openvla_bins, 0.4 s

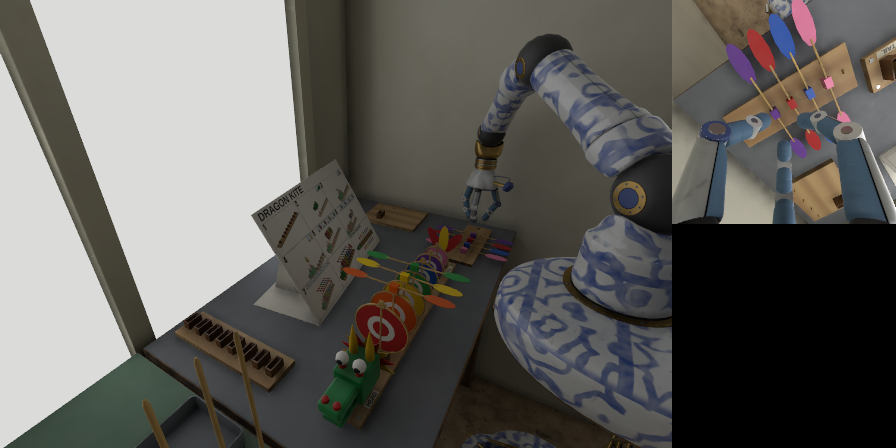R 434 -25 1089, -3 93 36, -100 -5 6, 35, tips 0 -26 146, 22 13 147, -21 13 147. Base. Camera 592, -4 -89 -46

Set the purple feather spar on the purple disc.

135 145 149 128 128 128 62 128 128 128 128 128 128 128 128 128 128 128 128
